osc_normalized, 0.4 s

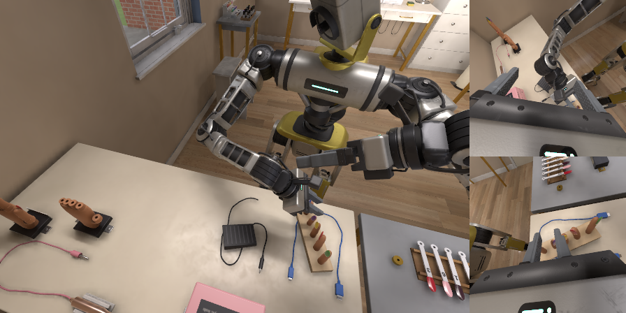R 353 101 937, -29 71 -64, 95 31 -8, 26. L 403 48 1161, -2 -78 -62, -82 37 -44, 110. Base. Camera 725 33 1471, -59 -31 -74, -47 88 1

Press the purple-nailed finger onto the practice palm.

[0.040, -0.121, -0.246, 0.000, -0.001, 0.029, 0.53, 0.000, 0.000, 0.000, 0.000, 0.000, 0.000, -1.00, 0.000, 0.000, 0.000]
